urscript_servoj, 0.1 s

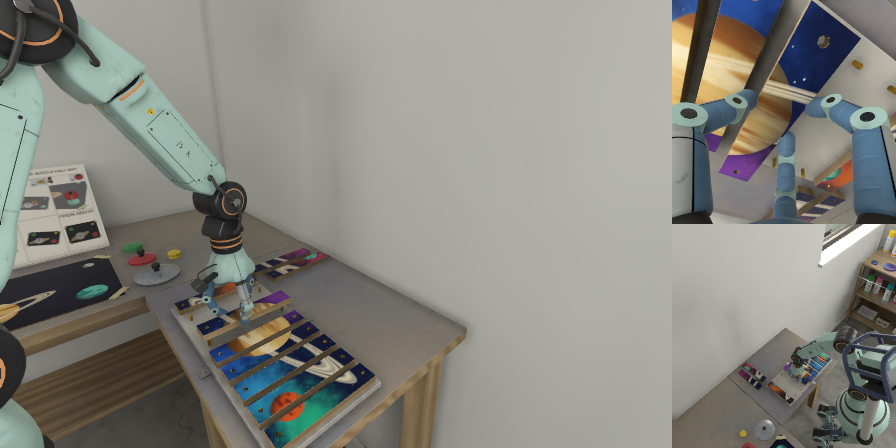R joints 9 8 127 1 35 -74, 341 -58 54, 0 -1 -100, 42 91 -1, 44, tips 0 -35 147, 22 16 145, -22 16 145. Torso joints 200. Base. Camera -109 -495 485, 85 38 -37, 41 -91 -1
servoj([0.1500, 0.1417, 2.2115, 0.0219, 0.6114, -1.2990])
rq_move(176)
set_thumb([0.000, -0.035, 0.147])
set_index([0.022, 0.016, 0.145])
set_middle([-0.022, 0.016, 0.145])
set_torso([0.200])
set_base([0.000, 0.000, 0.0000])

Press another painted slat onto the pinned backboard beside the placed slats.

servoj([0.1505, 0.1435, 2.2125, 0.0236, 0.6084, -1.3007])
rq_move(203)
set_thumb([0.000, -0.025, 0.144])
set_index([0.018, 0.010, 0.143])
set_middle([-0.018, 0.010, 0.143])
